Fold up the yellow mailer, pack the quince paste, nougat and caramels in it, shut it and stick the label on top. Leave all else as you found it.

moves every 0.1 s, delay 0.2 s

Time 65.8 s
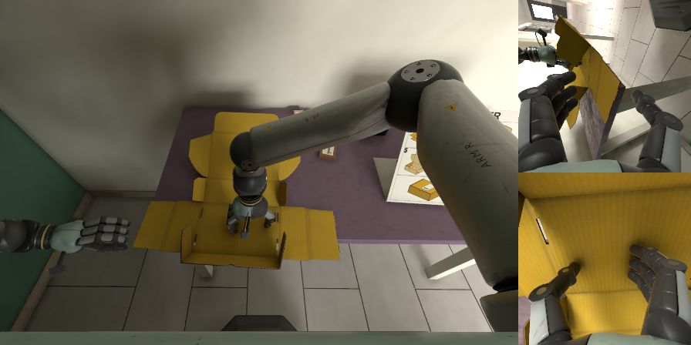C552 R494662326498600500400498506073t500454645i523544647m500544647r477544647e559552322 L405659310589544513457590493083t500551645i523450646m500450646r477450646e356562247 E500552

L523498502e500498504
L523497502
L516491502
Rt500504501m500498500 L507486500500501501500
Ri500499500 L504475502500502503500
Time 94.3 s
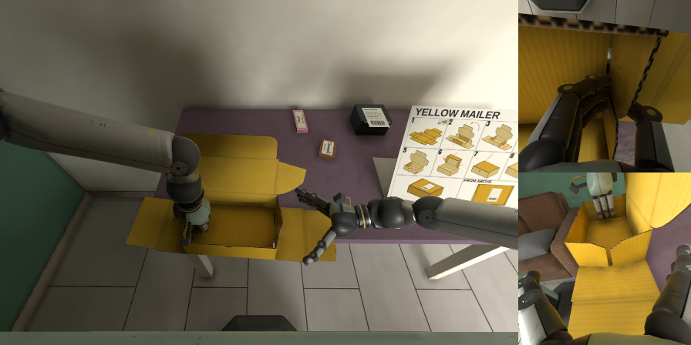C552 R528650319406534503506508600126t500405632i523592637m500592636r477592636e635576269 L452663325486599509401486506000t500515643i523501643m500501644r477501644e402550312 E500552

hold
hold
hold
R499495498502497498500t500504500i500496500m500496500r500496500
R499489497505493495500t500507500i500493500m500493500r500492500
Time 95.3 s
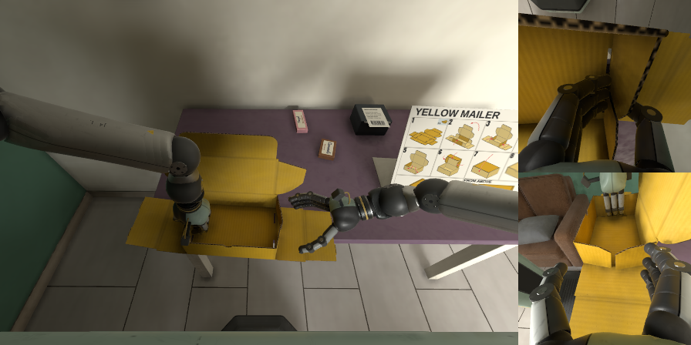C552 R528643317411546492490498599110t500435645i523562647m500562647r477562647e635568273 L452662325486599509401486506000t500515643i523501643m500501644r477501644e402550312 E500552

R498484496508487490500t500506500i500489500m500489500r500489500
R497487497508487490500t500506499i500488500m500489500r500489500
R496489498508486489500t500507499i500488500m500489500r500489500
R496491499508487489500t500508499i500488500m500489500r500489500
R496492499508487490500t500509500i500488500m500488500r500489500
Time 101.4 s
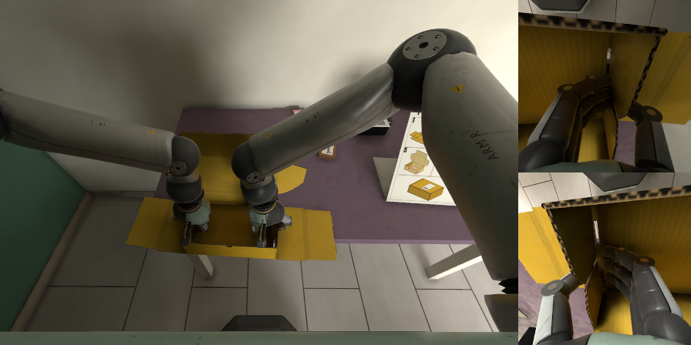C552 R508659322515599506401514507009t500477644i523505645m500504645r477505645e554542321 L452662325486599509401486506000t500515643i523501643m500501644r477501644e402550312 E500552

R499502500t500519491i500492497m500491496r500492497
R500505500t500511496i500495499m500492497r500495499
R501507500t500507497i500496499m500493497r500496499
R501508499t500509497i500495499m500493497r500496499
R502508500t500512495i500495498m500492497r500495498 Lt500478489i500505497m500510495r500510495
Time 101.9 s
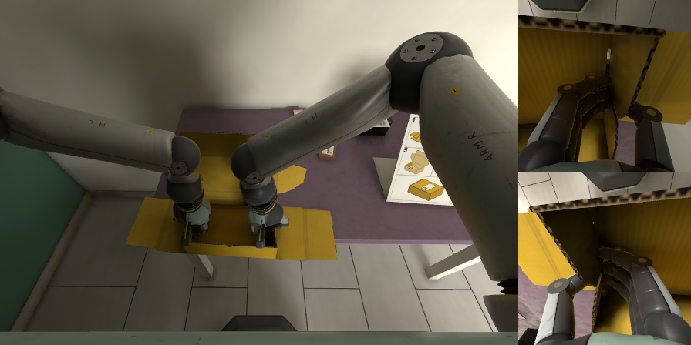C552 R507660322514599506401514507000t500488641i523500643m500501644r477500643e554543321 L452662325487599509401486506000t500515643i523500643m500501645r477501644e402550312 E500552

Rt500514493i500493497m500492496r500494497
Rt500516493m500492497r500493497
Rt500517493i500492497m500491497r500492497
R501500500m500491496
hold
Rt500517492i500490496m500490496r500490496
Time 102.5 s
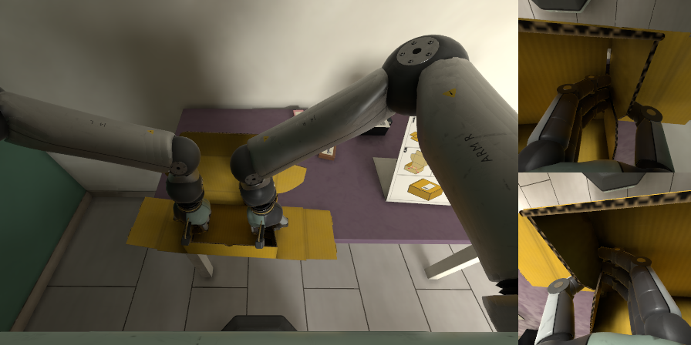C552 R507661322514599506401514507000t500488642i523500644m500500644r477499644e554544321 L452662325487599509401486506000t500515643i523500643m500501644r477501644e402550312 E500552

Ri500490495m500489495r500490495
R500500500t500518491i500489495
Rr500489495
hold
R502500499t500517491m500490495
R500500500t500518490
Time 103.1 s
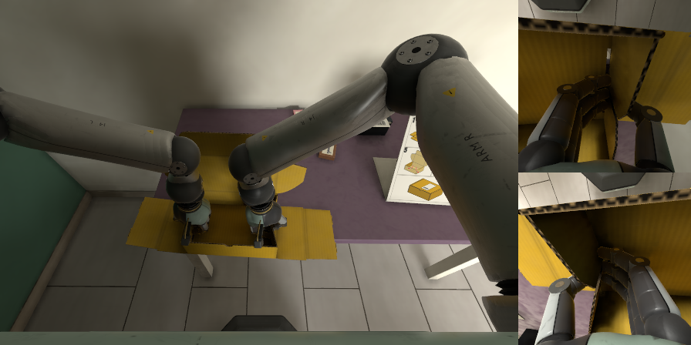C552 R506661322514599506401514507000t500488642i523499644m500501645r477499644e553544321 L452662325487599509401486506000t500515643i523500643m500501644r477501644e402550312 E500552

R500500500
Rt500517489m500491495
Rt500516489m500492495
Rt500515489m500492495
Rt500507495i500494497m500497498r500494497
Rt500496500i500499500m500505502r500499500
Rt500495500i500501500m500506502r500501500
Rt500495500i500502500m500507502r500502500
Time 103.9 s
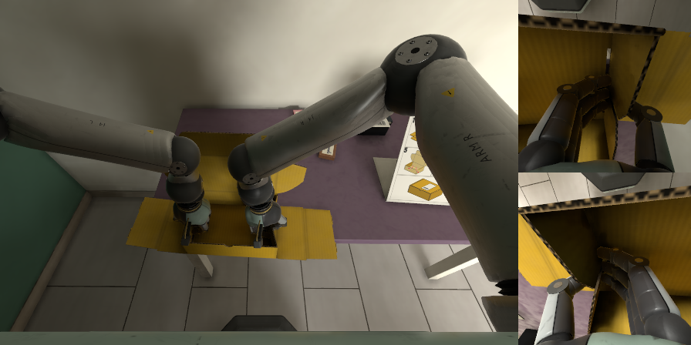C552 R506661322514599506401514507000t500487641i523498644m500500644r477498644e553544321 L452662325487599509401486506000t500515643i523501642m500501644r477501644e402550312 E500552

Ri500502500
Rt500499500i500502500m500502500r500502500
R501501499t500499500i500503500m500501499r500503500
R504504500500499500500
R505505501t500492503i500513503m500510501r500513502 L499505499500499500500
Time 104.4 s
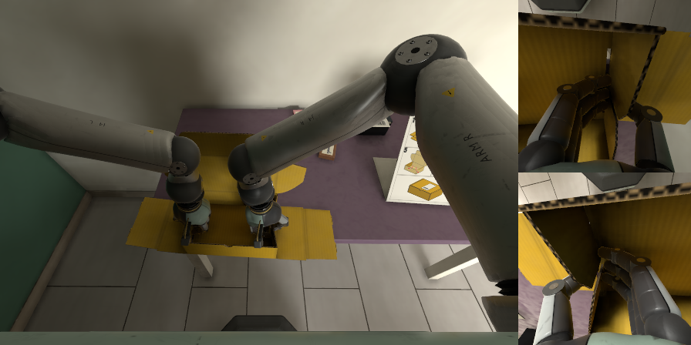C552 R506661322515599506401514507006t500482641i523501644m500506646r477501644e553544321 L452662325487599509401486506000t500515643i523501642m500501644r477501644e402550312 E500552

Rt500496503m500509501 L499503499502499500500
Rt500497503 L499501499503499500500
Rt500503502i500509503m500506502 L499499499504499499500
Rt500502501 L499498499503499500500
Rt500503501 L499499499502499500500t500480490m500512494r500511495
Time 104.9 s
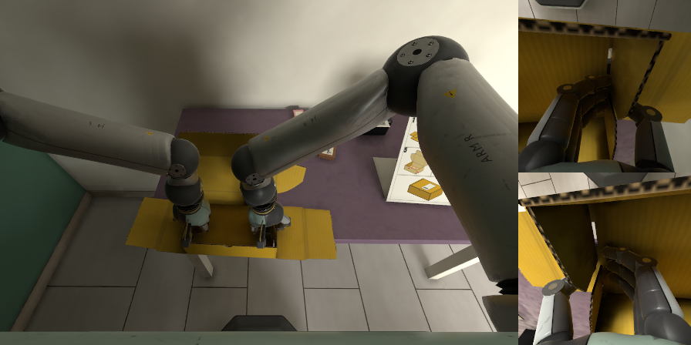C552 R508662323515599506401514506015t500478644i523507644m500511645r477512646e554544321 L452662325487598513401487504000t500514643i523501642m500500645r477500645e401550311 E500552

Rt500501500 L499500499
Rt500506498i500502501m500500501r500498499
Rt500512495i500498500m500497499r500494498 Li500504499r500512494
Rt500520491i500494498m500493497r500490496
Rt500522489i500492497m500490496r500489496
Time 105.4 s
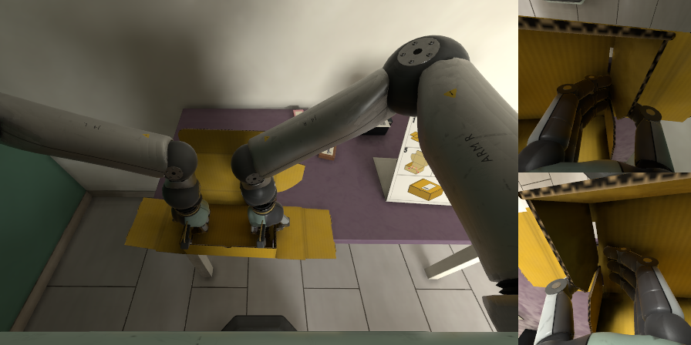C552 R508662323514599506401514506010t500483644i523507644m500510645r477511645e554544321 L452661325487598515401487503000t500514643i523501642m500499645r477500645e401550311 E500552

Rt500516492i500493497
Rt500513493i500491497m500491497r500492497
Rt500512494r500491497 Lm500513493r500513493
Ri500491497
Rt500513494i500491497m500491497
R502501499i500491497
Rt500514493m500491497r500491497
R502502499501499500500i500490496m500490496
R502503499502499500500
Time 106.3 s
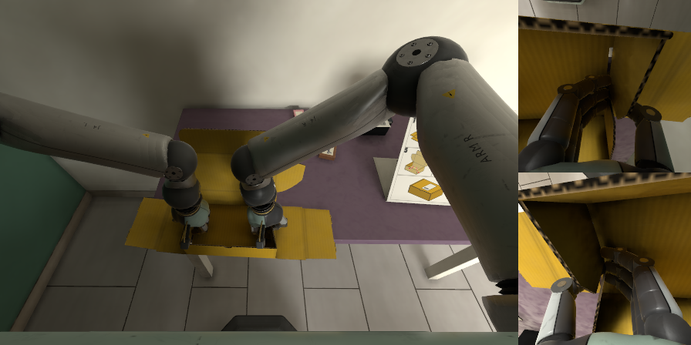C552 R507662322514599506401514506000t500493640i523503644m500506644r477504644e554544320 L452661325488598515401487504000t500514643i523501643m500500645r477500645e401550311 E500552

R502505498503500500500t500515492r500490496 Lt500489495i500503499m500507497r500508496
R503506498503500499500 Lt500499500i500501500m500501500r500501500
R503507498502499499500 Lt500501500i500499500m500499500r500499500
hold
R504506499501500500500 Lt500500499i500498500m500499500r500499500
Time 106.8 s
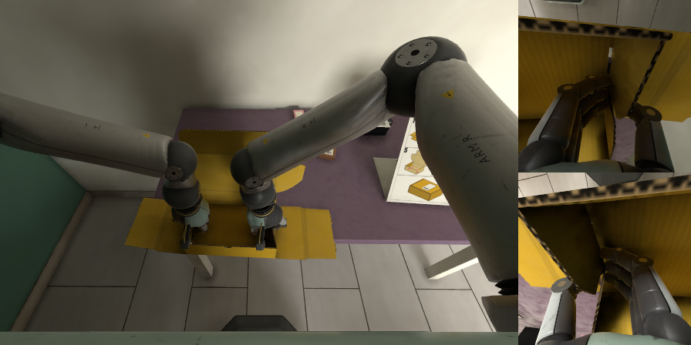C552 R507662323514599509401514506000t500493641i523501643m500505644r477503645e553545321 L452662325487598515401487503000t500516644i523500643m500499645r477499646e401550311 E500552

Lm500499500r500499500
L501494499t500503500i500495500m500495500r500495500
L501481499t500510501i500486502m500487500r500488500
L501467498t500513501i500483503m500483501r500483500
L501455497t500510501i500485503m500485501r500485501
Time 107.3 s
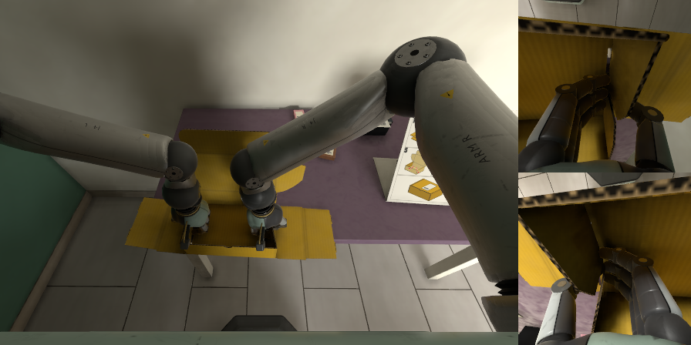C552 R507662323514599510401513506000t500493641i523501642m500505644r477503645e554544321 L452660325487598515401487503004t500518643i523497643m500496645r477496646e400548311 E500552

L496456496499500497500t500503501i500493502m500493501r500492501e480472484
L489465496499499490500t500504501i500494501m500494501r500494501
L482477494499498484500i500495500m500495500r500495500
L480487494499499482500i500495500
L480493495499499482500t500501500m500497500
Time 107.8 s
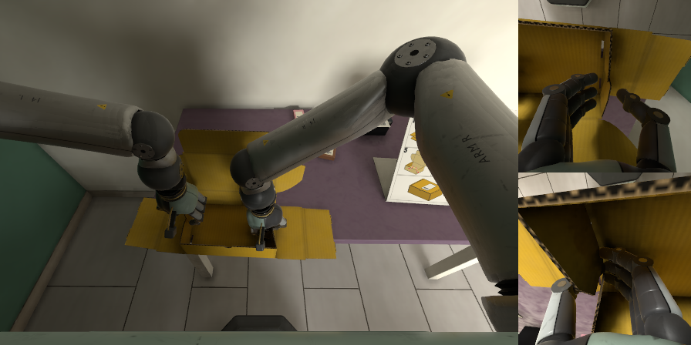C552 R507662323513599510401513506000t500493641i523501642m500505644r477503645e553545321 L449640323497599514400497502031t500528645i523480647m500480646r477480647e382538297 E500552

L481494495499499482500t500499500
L482494495499499482500t500498500
L481495495500498482500t500497500
L481495495500498482500t500497500
L481494495499499482500t500497500
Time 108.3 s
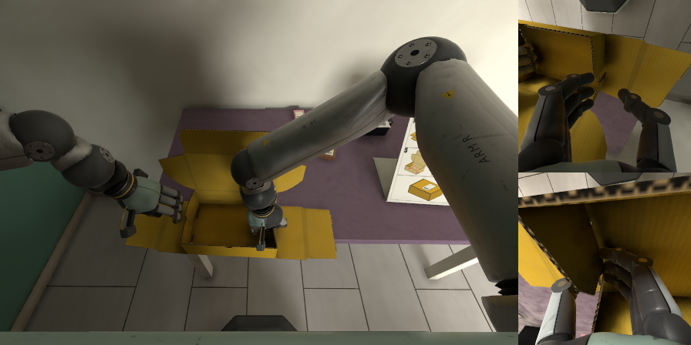C552 R507662323514599510401513506000t500493641i523501642m500505644r477503645e554545321 L438636320531594513405531500035t500529645i523476646m500476646r477476646e360549263 E500552

L481495495499499482500
L481495494499498482500
L480495494499498481500
L480495495499499481500
L481496495499499482500
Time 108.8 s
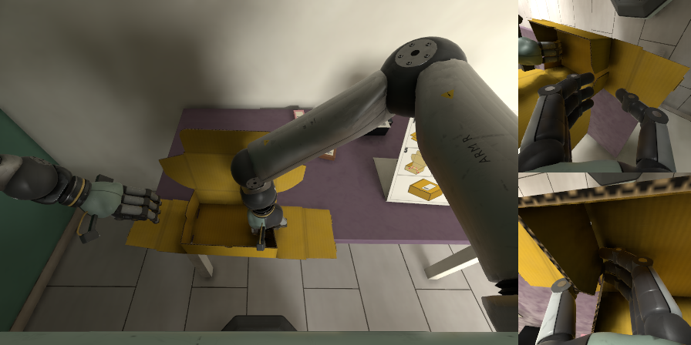C552 R507662323514599510401513506000t500493641i523501642m500505644r477503645e554545321 L429633317558580513419559497032t500526645i523476646m500476646r477476646e355555243 E500552

L481496495499499482500
L482496494499499482500
L482495494499498482500
L478503493499499485500
L471520491
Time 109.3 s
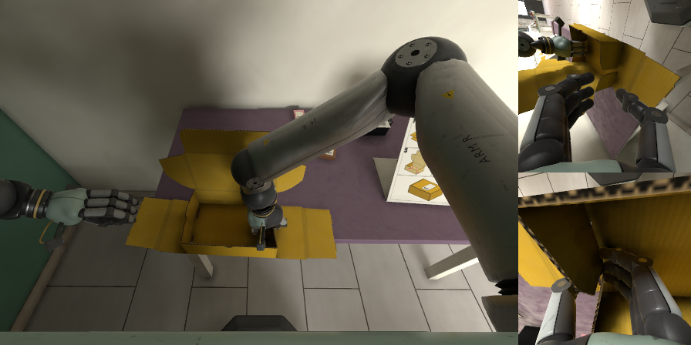C552 R508662323514599510401513506000t500493641i523501642m500505644r477503645e554545321 L418631315582555514445583494032t500525645i523476646m500476646r477476646e355557233 E500552

L466533490500500498500
L465537490
L472536491
L486535495
L498533498
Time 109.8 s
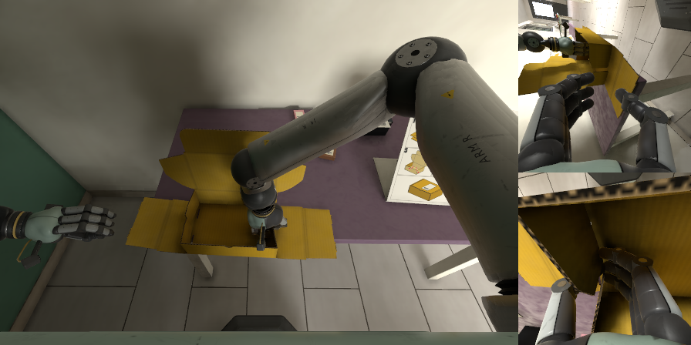C552 R508662323514599510401513506000t500493641i523501642m500505644r477503645e554545321 L402642310589543515457590493032t500525645i523476646m500476646r477476646e355557237 E500552

L503532499
L507524499e503512513
L512512500
L517502501
L522497502
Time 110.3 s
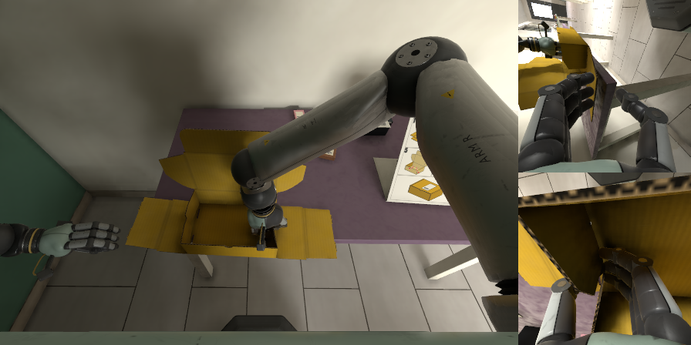C552 R508662323514599510401513506000t500493641i523501642m500505644r477503645e555544321 L399660308589544514457590493032t500525645i523476646m500476646r477476646e356562248 E500552

L524497501
L524497502
L519494503500500501500
L511487503500501502500
L507478504500503504500
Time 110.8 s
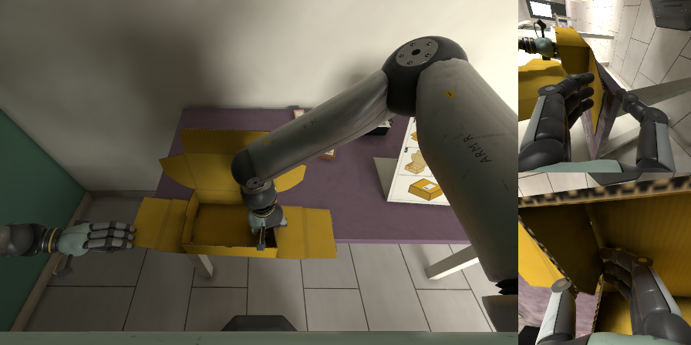C552 R508662323514599510401513506000t500493641i523501642m500505644r477503645e554544321 L410660310589544515457590493032t500525645i523476646m500476646r477476646e356562248 E500552

L509469507499504505500
L513466509499504506500
L517467510499504506500
L520468511500504505500
L523469511500505505500
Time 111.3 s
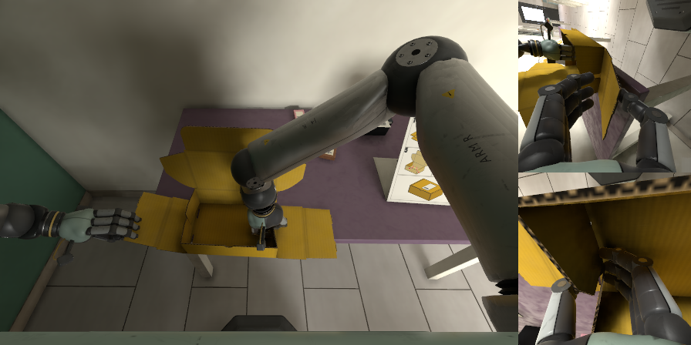C552 R508662323514599510401513506000t500493641i523501643m500505644r477503644e554544321 L415648313586551510450586494032t500526645i523476646m500476646r477476646e355558243 E500552

L525472509499504505500
Rt500515492i500495499 L529474508499504505500
R503506498 L532477506500504505500
L534480504500504504500
Ri500494498 L534484501500504504500
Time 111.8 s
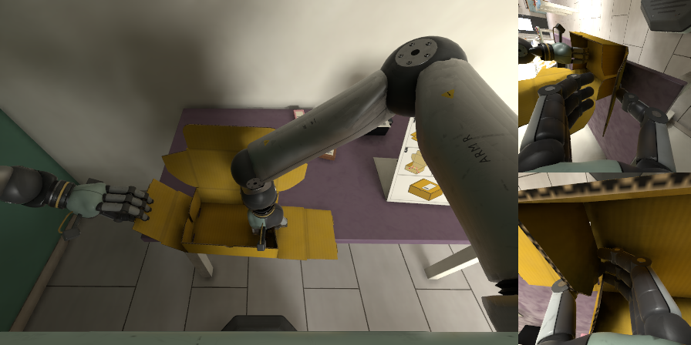C552 R508662323514598510401513506000t500494641i523499642m500505644r477502644e554544321 L428632319581559503441581497032t500526645i523476646m500476646r477476646e356556246 E500552

Rt500516491 L533488499500504505500
L531491499500503504500
Rm500490497 L526493498500502503500e503496516
L511496499
L490501500501499498500
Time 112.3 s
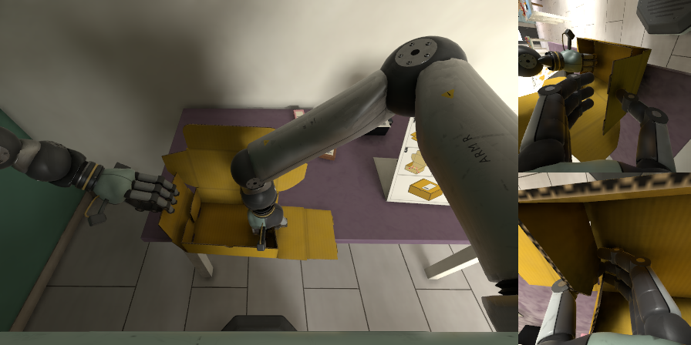C552 R508662323514598510401513506000t500494641i523498642m500505644r477502644e554544321 L446624320575566497434575502032t500526645i523476646m500476646r477476646e358554257 E500552

L472508500500497496500t500499499
L460513500500496494500
L455517499500496493500i500503500m500503500r500503500
L455520497501497494500t500498500i500501500m500501500r500501500
L455519496503500496500t500494498i500503499m500503499r500503499
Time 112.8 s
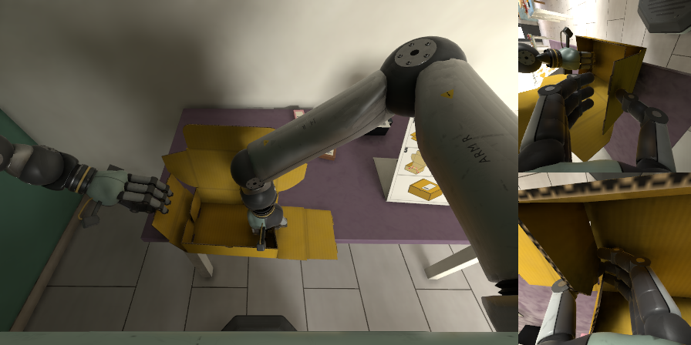C552 R508662323514598510401513506000t500493641i523498642m500505644r477502644e554544321 L434628320579561501439579500031t500525644i523476646m500476646r477476646e356556248 E500552

L453515496505503497500t500493498i500503499m500503499
L454513498505505499500t500492498i500503499m500503499r500503499
L456518499504504500500t500503502i500499501m500499501r500499501
Rm500490496 L463521500503503500500t500502502i500499501m500499501
L474521500501502500500t500493498i500505499m500505499r500504499
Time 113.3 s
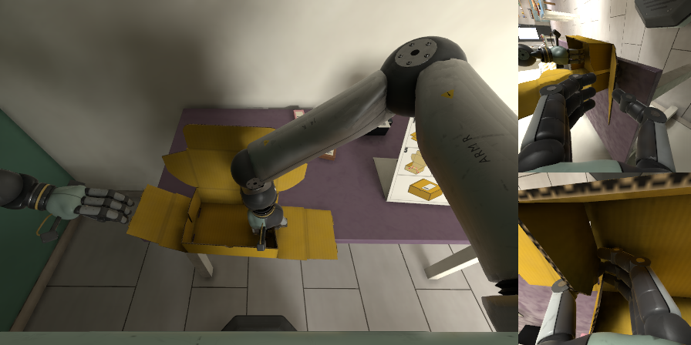C552 R508662323514598510401513506000t500493641i523498642m500505644r477502644e554544321 L408637318583556502444583507021t500519643i523480646m500480646r477479645e356557249 E500552

L485516501t500501501i500501500m500501500r500500501
L494508500t500498500i500501500m500501500r500502500
Lt500504502r500499501
Lt500503501
hold
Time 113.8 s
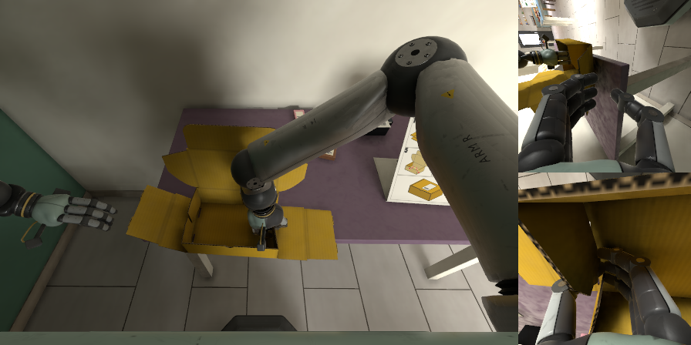C552 R508662323514598510401513506000t500493641i523498642m500505644r477502644e554544321 L397646318583555501445583510020t500519644i523481646m500481646r477480646e357559254 E500552

hold
hold
L502499500
hold
L502499500
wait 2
L509510501e502500506
L517521502500501500500
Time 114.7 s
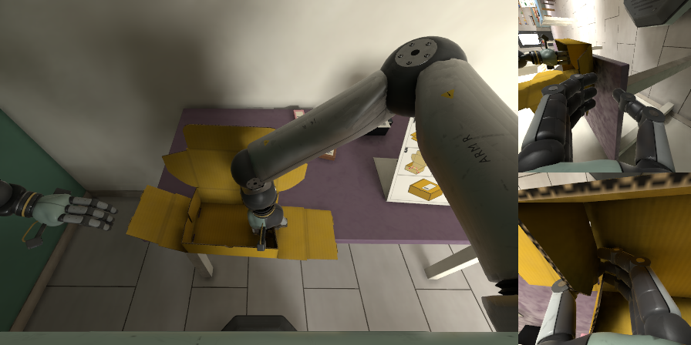C552 R508662323514598510401513506000t500493641i523498642m500505644r477502644e554544321 L398646318583556501445583510023t500521645i523481646m500481646r477480647e357559254 E500552

L526523502
L531518500t500502500i500498500m500498500r500499500
L531500498500500503500t500506500i500494500m500494500r500495500
L529482498501499505500t500509500i500491500m500491500r500492500
L530475498501499505500t500511500i500489500m500489500r500489500
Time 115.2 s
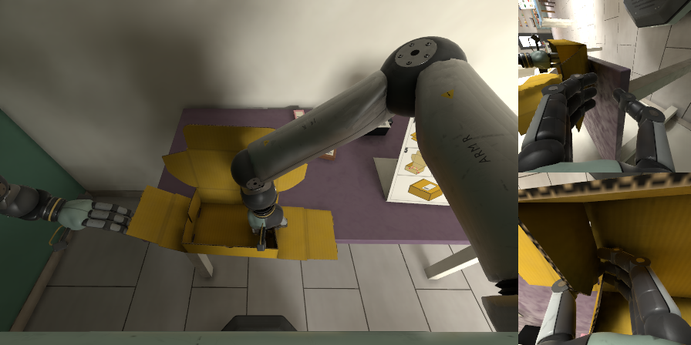C552 R508662323514598510401513506000t500493641i523498642m500505644r477502644e554544321 L408655319583555500445583510024t500522645i523480646m500480646r477479647e358562258 E500552

L532475497500500505500r500491500
L533478497500500504500r500493500
L534481497500500503500r500495500
L536484497501500503500r500496500
L537488497501499503500
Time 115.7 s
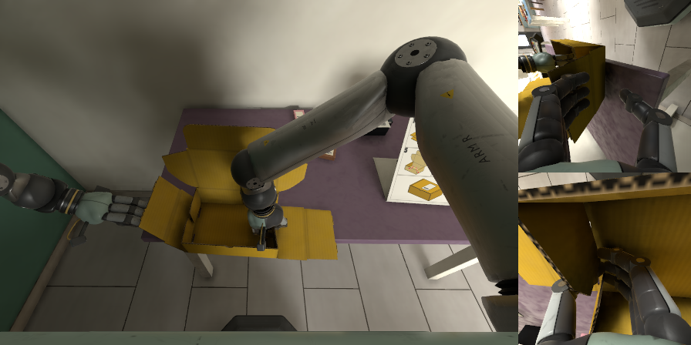C552 R508662323514598510401513506000t500493641i523498642m500505644r477502644e554544321 L424644318578563501438578510046t500533645i523469646m500469646r477469647e357558251 E500552

L539493497500499503500
L538497497500500503500
L532501498500500503500r500499500
L524504498500500503500e504500516
L513503498i500497501r500501500
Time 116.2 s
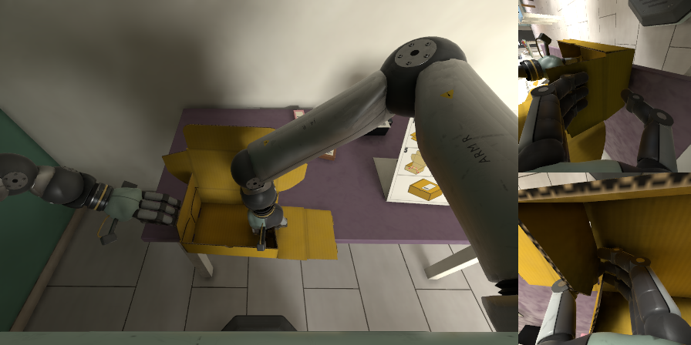C552 R508662323514598510401513506000t500493641i523498642m500505644r477502644e554544321 L446640317574568502433573510048t500534645i523470646m500468646r477466647e358559257 E500552

Li500495502r500502500
Li500494502
Li500494502
Li500494502
L502500499
